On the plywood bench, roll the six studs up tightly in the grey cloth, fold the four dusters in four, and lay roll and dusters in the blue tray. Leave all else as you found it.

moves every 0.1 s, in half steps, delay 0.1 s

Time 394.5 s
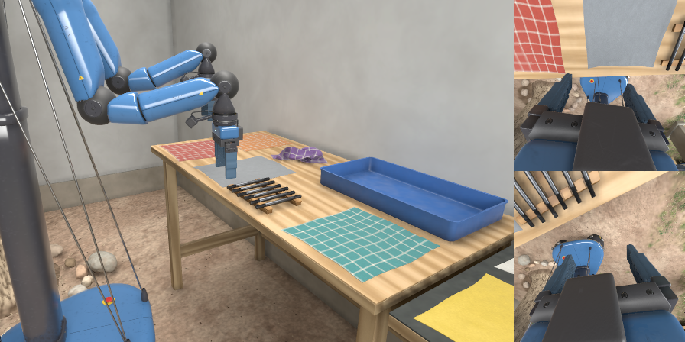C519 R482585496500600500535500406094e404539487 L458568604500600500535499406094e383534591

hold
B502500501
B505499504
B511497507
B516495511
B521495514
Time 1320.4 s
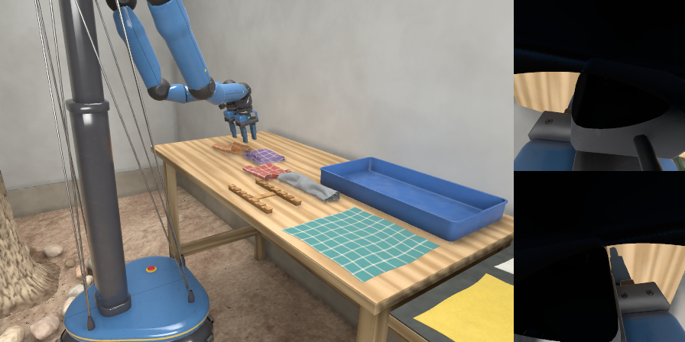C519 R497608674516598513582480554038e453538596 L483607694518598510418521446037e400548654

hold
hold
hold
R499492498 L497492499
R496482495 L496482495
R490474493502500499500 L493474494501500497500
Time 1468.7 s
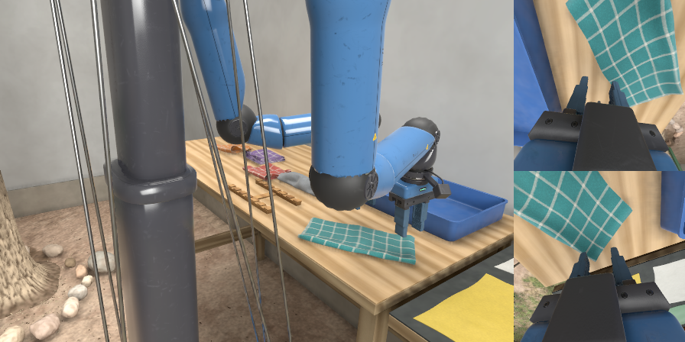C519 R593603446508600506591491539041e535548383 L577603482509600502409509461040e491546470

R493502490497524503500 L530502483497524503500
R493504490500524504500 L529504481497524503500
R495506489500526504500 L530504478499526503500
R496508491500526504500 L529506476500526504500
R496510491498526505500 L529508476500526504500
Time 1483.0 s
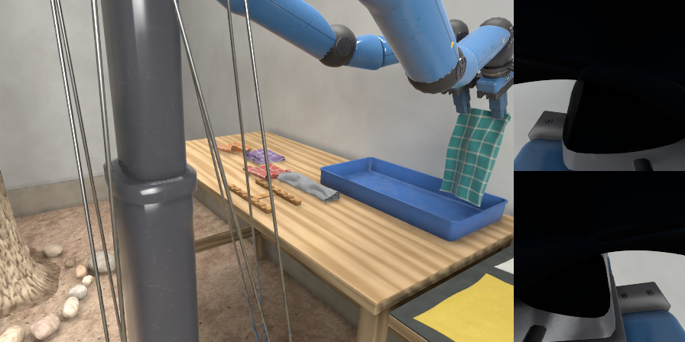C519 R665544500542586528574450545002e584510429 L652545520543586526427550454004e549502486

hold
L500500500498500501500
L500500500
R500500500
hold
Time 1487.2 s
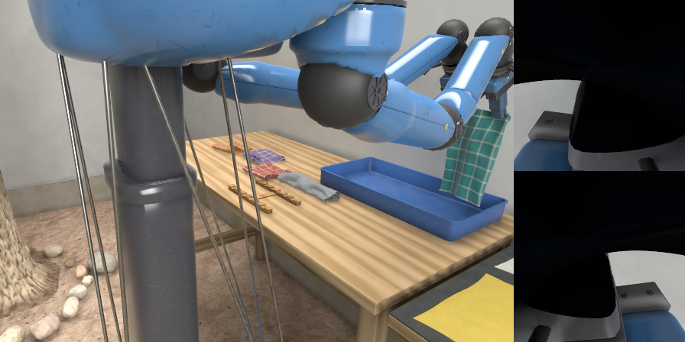C519 R665544500542586528574450545002e593539438 L652545520543587525427550454004e559532489

hold
hold
R499506498 L500506500
R499510498 L499512498
R497516499 L497516499
R497518499 L497518499
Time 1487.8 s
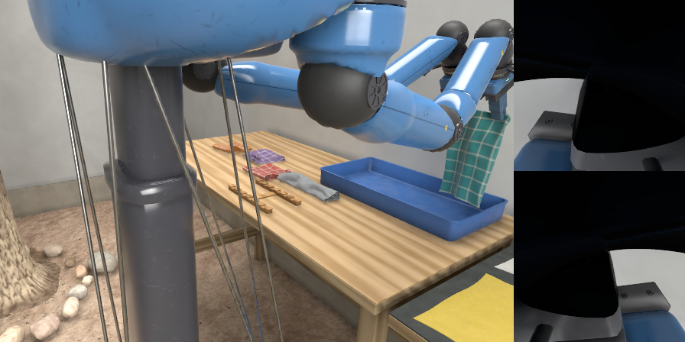C519 R665546500542586528574450545002e593540438 L652546520543587525427550454004e558533489

R497522497 L495520498
R494522496 L494522496
R494522496 L494524496
R494522496 L495522498
R494520496 L494520496
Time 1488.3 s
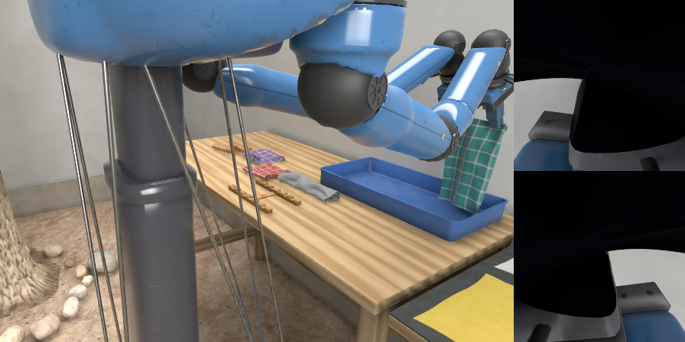C519 R664552499542586528574450545002e592545437 L651552520543587525427550454004e557538488

R494520496 L493518494
R490516493 L490516493
R484512489 L485512491
R479510487 L479510487
R477510486 L477512486
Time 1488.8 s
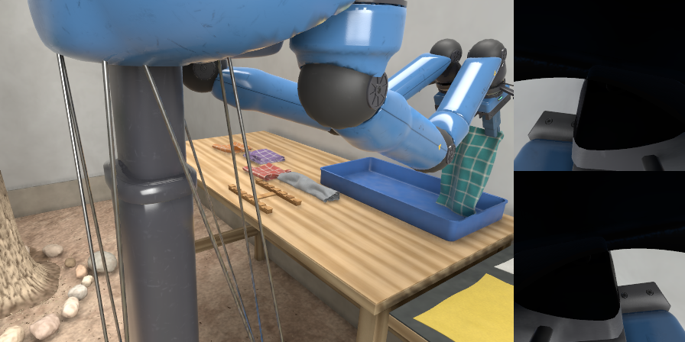C519 R662557498542586528574450545002e590551435 L649557518543587525427550454004e555545487

R476512484 L476512484
R476512484 L476512484
R478514484 L477514486
R478516485498498501500 L477516486
R477518486 L477518486
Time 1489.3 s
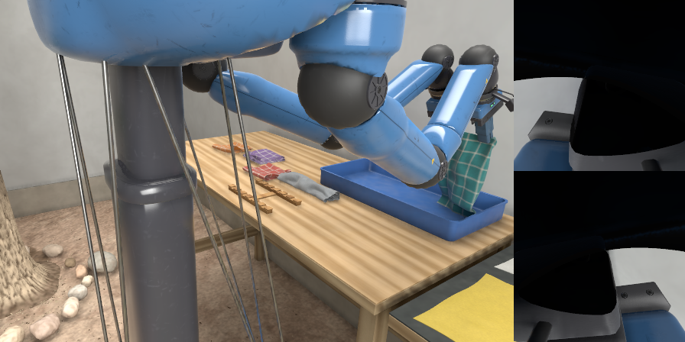C519 R655560493542586528574449545002e586559433 L642560514543587525427550454004e552554485

R476520484499500503500 L476522484499498503500
R475524483 L476524484
R475524483 L476524484
R474526485498500501500 L473526483
R474526485 L473526483499500503500
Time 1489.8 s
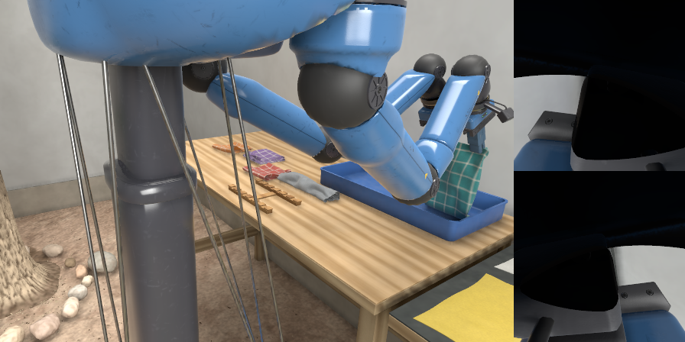C519 R649566489541587528574451546002e582567430 L636566510543587525427549453004e547562482

R475526483499500503500 L474526485
R475526483497500503500 L476528484497500503500
R475528483 L475528483
R476528484499500503500 L476528484
R476526484499500503500 L476528484499500503500
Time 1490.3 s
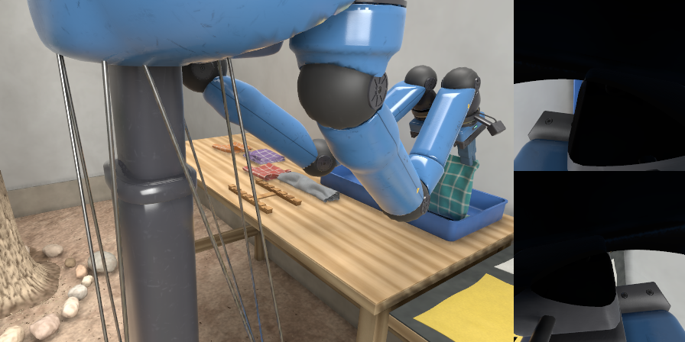C519 R642574485539588527575453546002e577575426 L629574505541588524426547453004e542570480

R476526484 L477526486
R478526485499500503500 L478526485499500503500
R481524486497500503500 L479526487
R482524488 L480524489499500503500
R482522488 L483522490497500503500
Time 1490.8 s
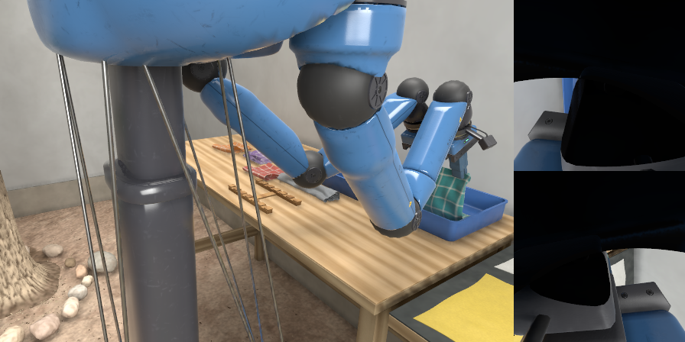C519 R635581481537589526576455547002e572581422 L623581501540589523425546453004e536577478

R484520489498500501500 L484518489
R487516490 L485516491
R488516492499500503500 L489516494
R490512493 L491512495
R494506496 L494508496
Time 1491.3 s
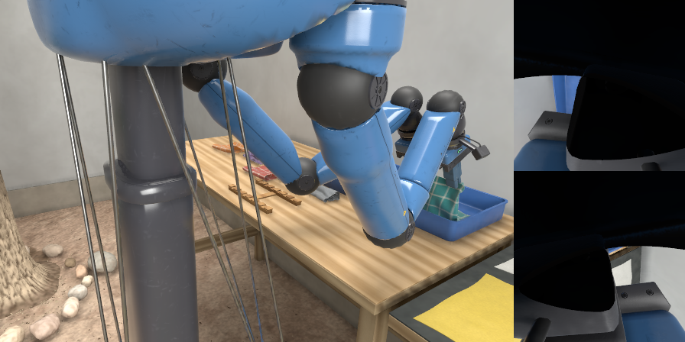C519 R631586478536590525576456547002e569585419 L619587499539590522424544452004e532581476

hold
hold
hold
R502500499
R505502502 L503502503499500503500
R510504507498500501500 L510504507
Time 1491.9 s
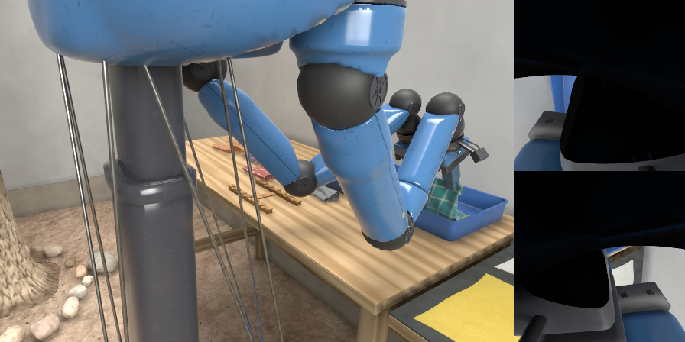C519 R631587478536590525576456547002e568586418 L618588499538590522424544452004e531582476

R513508510499500503500 L516508511499498503500
R516512512499500503500 L516512512497498503500
R519514514497500503500 L519514514497500503500
R521514513497500503500 L522514515
R521516513499500503500 L520514515497500503500
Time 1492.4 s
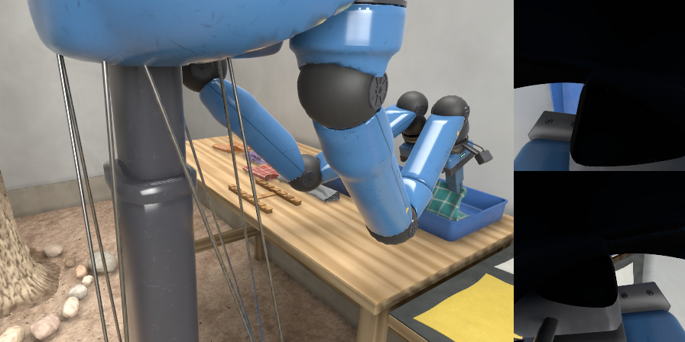C519 R635590481534591523578459548002e571583420 L623591502535591521423541451004e534579478

R519516514499500503500 L519514514497500503500
R519516514497500503500 L518516512497500503500
R518518512497500503500 L518520512
R518520512497500503500 L519520514497500503500
R519520514497500503500 L517520514497500503500
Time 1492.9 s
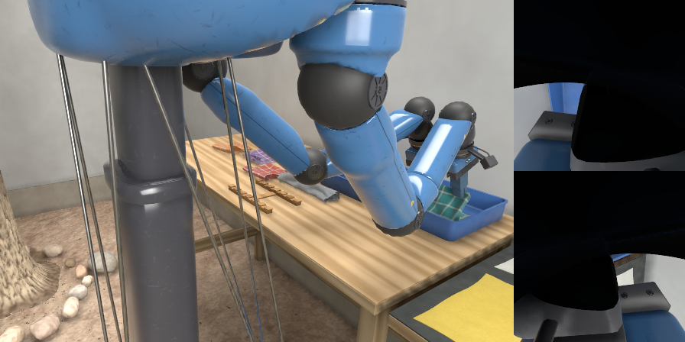C519 R641596485531593521579463549002e574580422 L628596505532593518422537450004e538575480

R518522512498500505500 L517520514497500503500
R518522512 L518522512497500503500
R518522512499500503500 L518522512498500505500
R516520511497500503500 L516520512
R516518511497500503500 L516520512499500503500
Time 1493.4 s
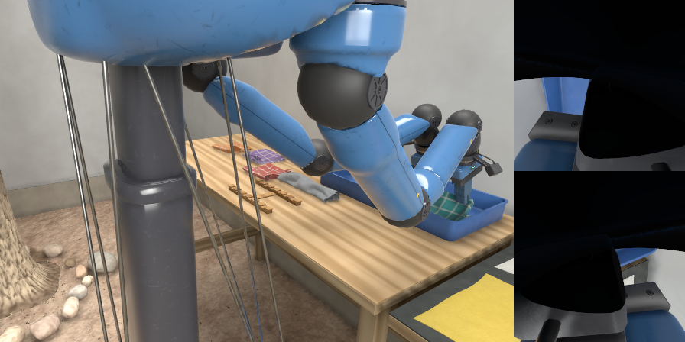C519 R646602488527594519580467550002e577576424 L634602509528595516420533450004e542570483

R516520511497502503500 L516518512497502503500
R516518511 L516518512497504503500
R513518510499502503500 L516518512
R513516510499504503500 L516518511499502503500
R512516508497504503500 L513516510497504503500
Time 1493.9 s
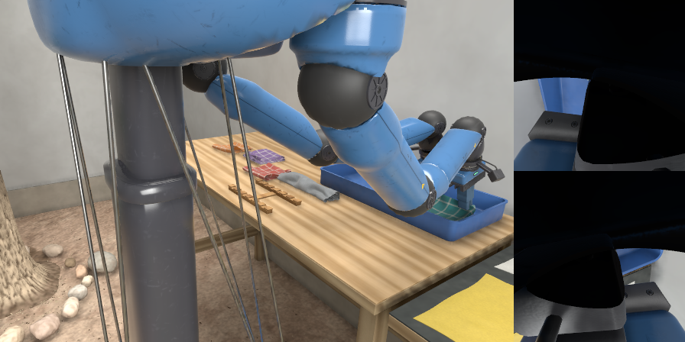C519 R650607491524596517582470549002e580571427 L638608513526595514418530451004e546564485

R511516506 L512514508
R510514507499502503500 L510514509499502503500
R509514505 L510512507
R508512503 L507512506
R505512502498500501500 L506512504498500501500
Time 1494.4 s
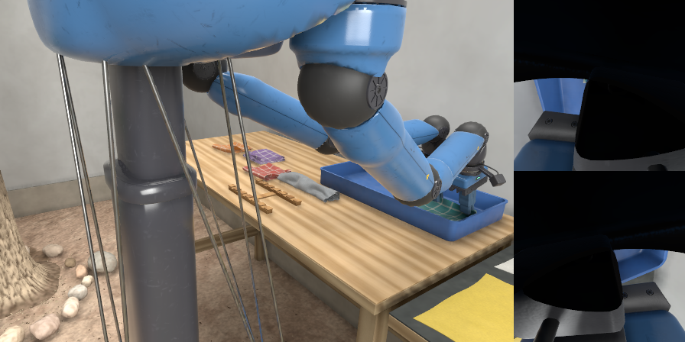C519 R653611493523596515584473548002e583566429 L641612515524596512417527452004e550557487

R506510504499500503500 L504512505499500503500
R506508504 L503508503
R503506501 L503506501
L501502502
hold
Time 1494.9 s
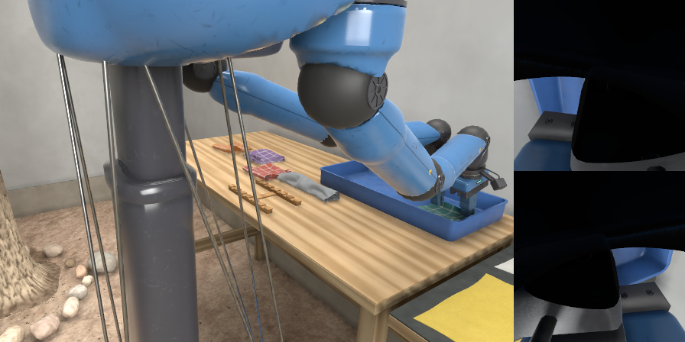C519 R655615494521597514584474548002e585564430 L643615516523597511416526452004e552552488

R500500500
hold
hold
R498500501 L498502501
R497502503 L495504504
R495502504 L494504507
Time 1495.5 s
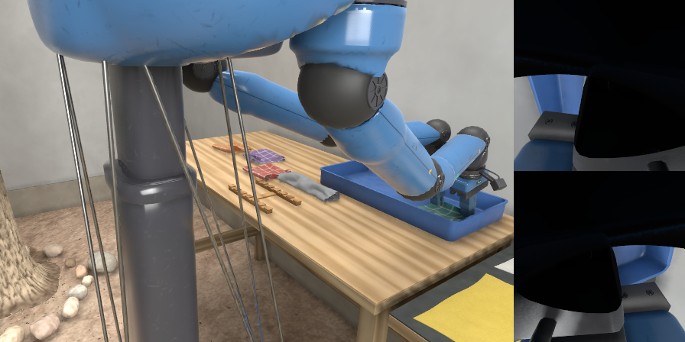C519 R655615494522597515584474548002e585564430 L643615516523597511416526452004e552552488

R495502504500500500510 L496502506500500500510
R499502503500500500506 L500500504500500500504
R503500503499500498517 L503500503500500500515
R508498503501500497500 L507498506501500497500
R510498507501500497526 L508498508503500497528
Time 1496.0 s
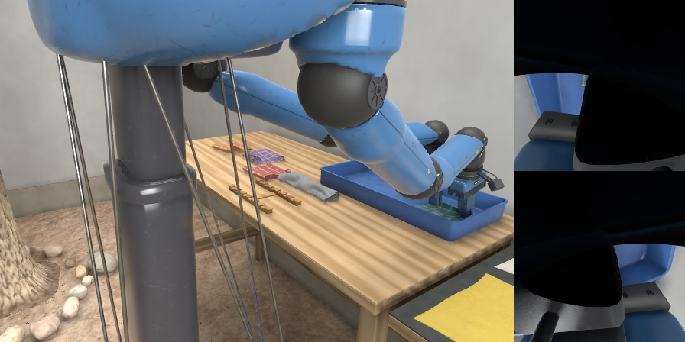C519 R654615496522596514584474548006e585563431 L643616517524596511416526452004e552551489

R510496509503500497500 L510498507503500497500
R510496507503500497531 L511496504503500497534
R509496505 L508496503503500497500
R506496504501500497500 L505496502503500497500
R503494501503500497500 L503494503
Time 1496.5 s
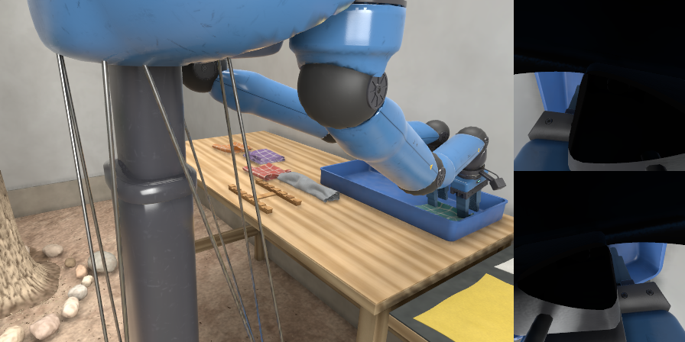C519 R657615497525596516583471547038e586561432 L645615519527595514417530452038e553549490

R501488502 L503488501501500497500
R501482502 L503480501
R500474500501500497500 L500476500501500497500
R500470500 L500468500
R500468500 L498468501
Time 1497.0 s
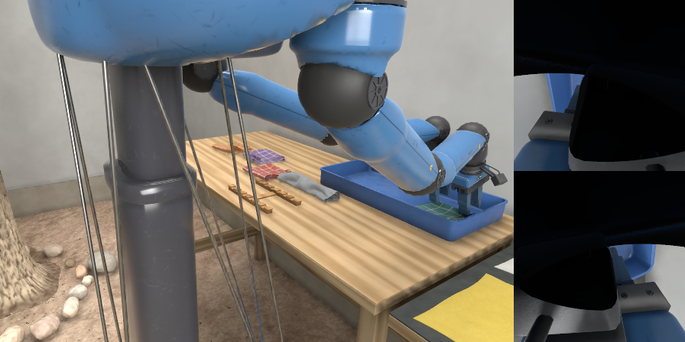C519 R658611498527595518583468547038e585562431 L646611519529594515418533453038e552552489

R501462502502500499500 L500464500502500499500
R500464500 L500464500
R500466500 L502466499
R500470500499500498500 L500468500499500498500
R500474500 L500472500
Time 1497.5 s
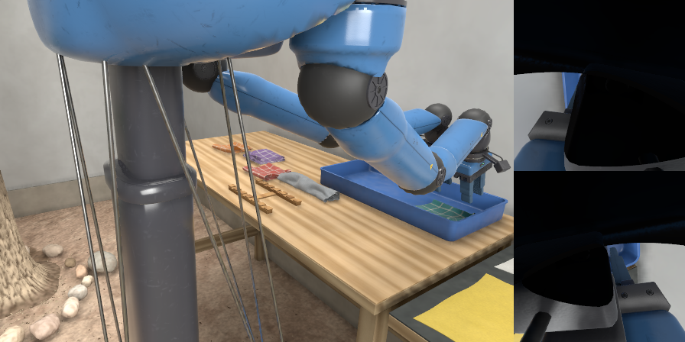C519 R658602498527594518582467546038e586561432 L646602519530594516418534453038e551552489

R500478500 L500480500502500499500
L500486500
R500496500
hold
hold
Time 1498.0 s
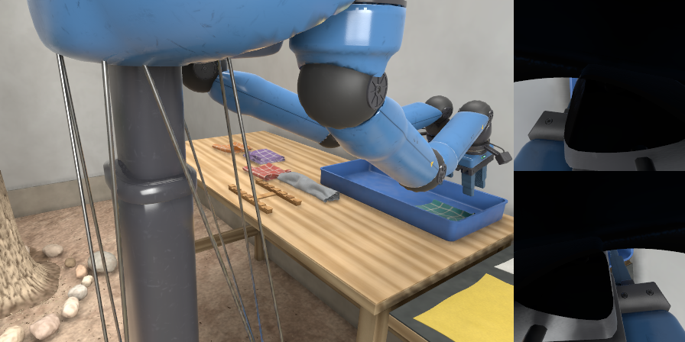C519 R658597498528594518582467546038e586560432 L646597519531594516419535453038e551553489

R500496500 L500496500
R500486500e499490498 L500486500e501486502
R499472498e499476498 L500472500e501472502
R499460498e499464498 L499460498e500462500
R497452499e500458500 L497452499e500458500
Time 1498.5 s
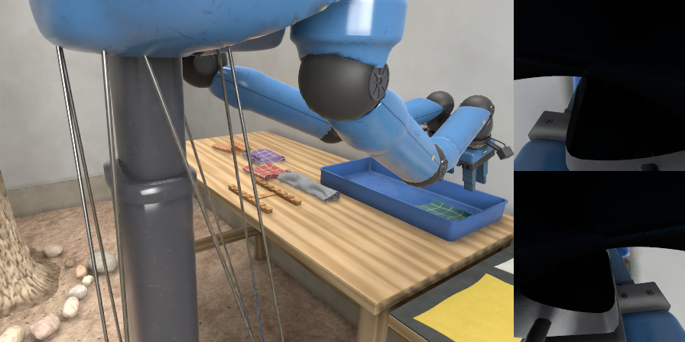C519 R658593498528594518582466546038e586557432 L646593519531594516419535453038e552550489

R498448501e500456500 L497448499e501456502
R500454500e500458500 L500454500e501456502
R500460500e500462500 L500460500e501458502
R500462500e499462498 L500462500e500460500
R500460500e499462498 L500462500e500460500
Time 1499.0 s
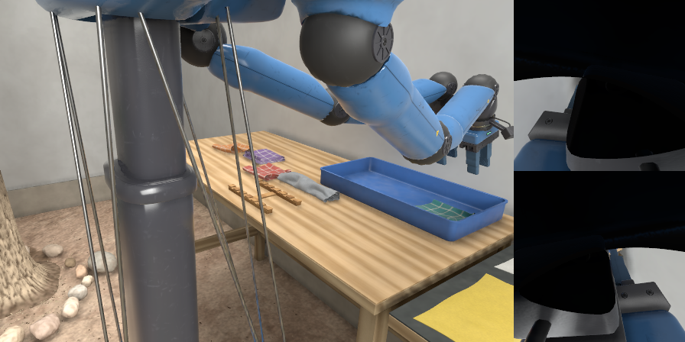C519 R658580498528594518582466546038e586545433 L646580519531594516419535453038e552538489

R500460500e499462498 L497460499e500460500
R500460500e499462498 L497458499e500460500
R500462500e499462498 L500462500e500460500
R499462498e499464498 L500462500e500460500
R499462498e499464498 L500460500e500460500
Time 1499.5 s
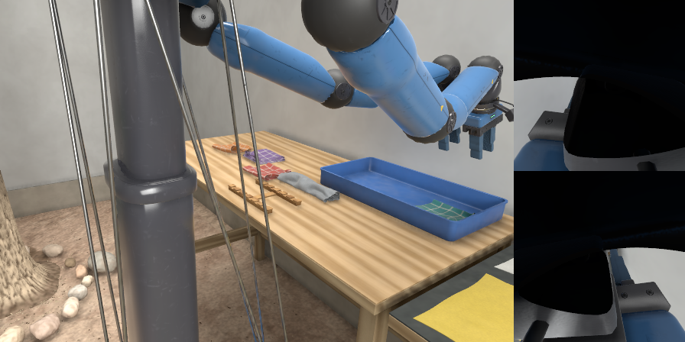C519 R658569498528594518582466546038e586534433 L646569519531594516419535453038e552527489

R500464500e499464498 L500464500e500462500
R498474501e499466498 L497474499e498466501
R498486501e497480499 Le497480499
L500498500
hold
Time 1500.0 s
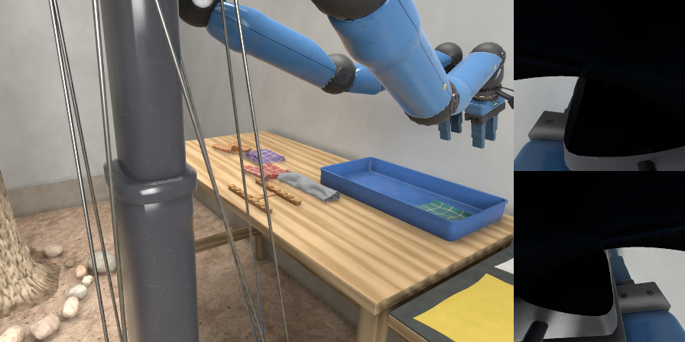C519 R658563498528594518582467546038e586525432 L646563519531594516419535453038e551518489

hold
hold
R489500500500496500500 L489498505498496501500
R479502503500492500500 L479502511496492500500
R472506506497488499500 L470506517496490500500
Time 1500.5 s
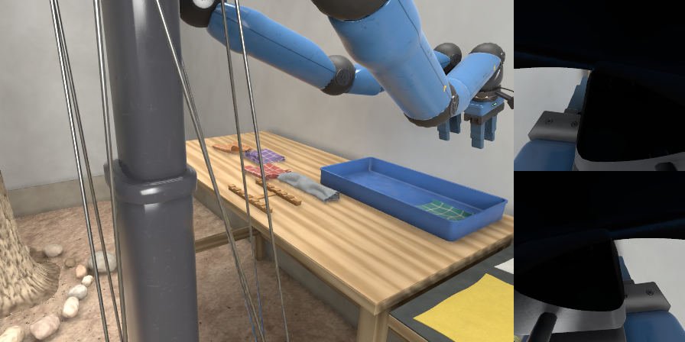C519 R657563498528594519581467548038e586526432 L645563520530594516420534451038e551519489

R466508508496486500500 L464508522496486500500
R462510508496484500500 L459510527496484500500
R458510508496482500500 L456512528496482500500
R453512507496480500500 L452512530493480499500
R449512509496480500500 L447512534493480499500
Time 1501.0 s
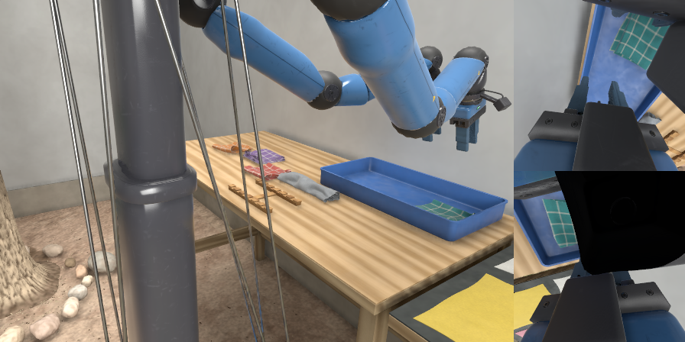C519 R646566500525595519573468561038e581532432 L634566527528595516428532439038e545528492

R445514509496478500500 L444514536493478499500
R441516510496476500503 L441516539493476499500
R439516511496474500500 L437516541494474501500
R438516512496472500500 L433516542494474501503
R435516511496472500500 L432518543491472500500
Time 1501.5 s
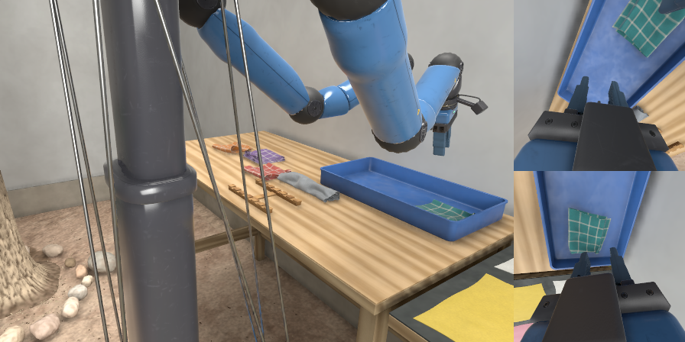C519 R631570503521595521556471577041e573539431 L618570538526595516444528422038e535539496

R431518513496472500500 L430518544491472500500
R431518513496472500500 L429518547493472499500
R429518513496470500500 L427518547493470499500
R429518513496468500500 L425518548494470501500
R429520513497470499500 L424518546492470501500
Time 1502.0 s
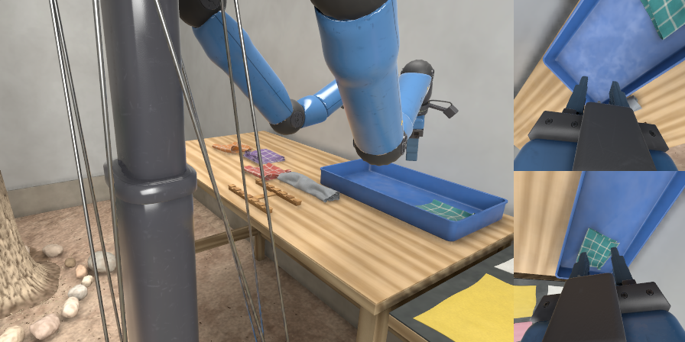C519 R612575507516596522532474591041e564545430 L598575551523596515469522408041e523547500

R429520513497470499500 L424518546491470500500
R428520514497468497500 L425520548493470499500
R428518514497470497500 L427520547494470501500
R429518512497470499503 L427518547494470501500
R431518513498470501500 L426518546496470500500
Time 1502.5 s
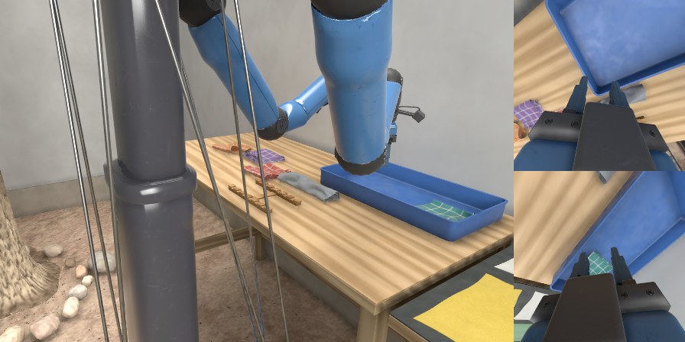C519 R592581511512597523503477597041e555550429 L577581564519597514496515401041e512552504

R433520512497470499500 L428518545496470500503
R433518512499472498500 L432516543496472500500
R435516511500472500500 L435516541496472500500
R439516511500474500500 L437516541496474500500
R444514511499476498500 L439516540496476500500
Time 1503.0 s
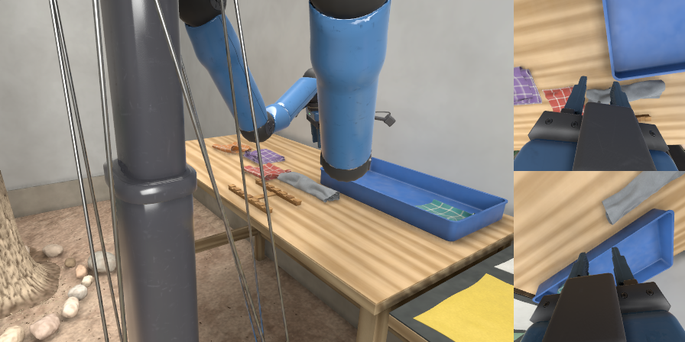C519 R573586514506597524476478595044e547553427 L558586576516598514524510403044e503555507

R446514511499476498500 L442514536496476500500
R448514510501478497500 L445514535496478502500
R453512507502480499500 L450512531498480501500
R457510506500480500500 L456510528497480499500
R461510506500482500500 L460510524497482499500
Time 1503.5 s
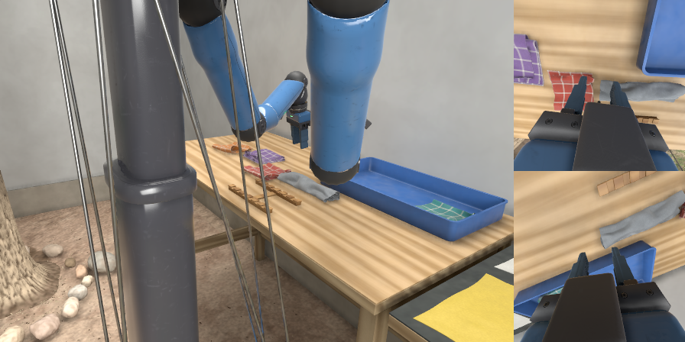C519 R559590517503597525456479587044e542554427 L543590586513598513544506410044e497555511

R466510506500486500500 L464508522498486501500
R472508506502488499500 L469506520500488500500
R476504504502490499500 L478504514500490500500
R487502501 L486502508
hold
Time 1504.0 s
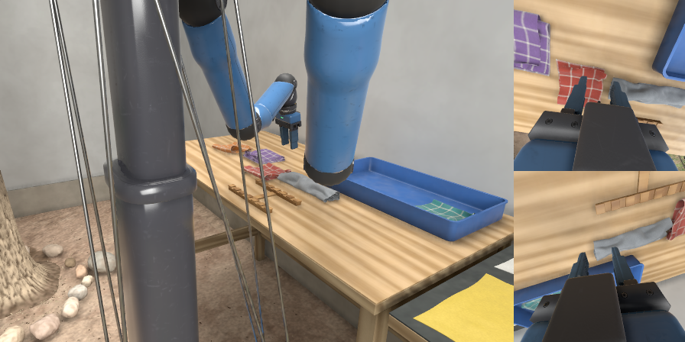C519 R551592518501597526446479581044e539555427 L534592591512598513554505416044e494555513

hold
hold
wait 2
B501505500
B502514500
B503524500
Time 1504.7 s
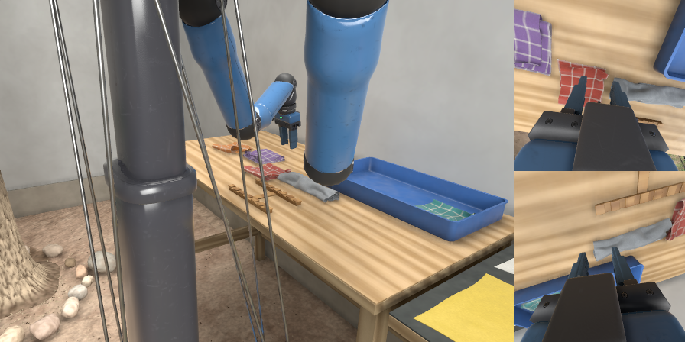C519 R551592519500597526446478581044e538555427 L534591592512598514554505416044e494555514

B505532500
B506540500
B507547500
B508551500
B508554500
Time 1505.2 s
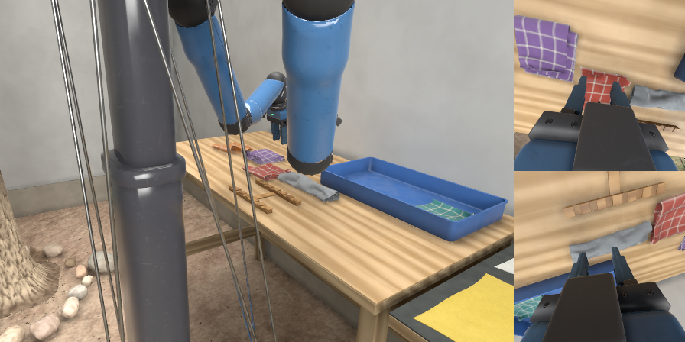C519 R543592536500597526446478581044e530555445 L526592609512598514554505416044e486555532

B508556500
B508556500
B508553501
B507549501
B507544500
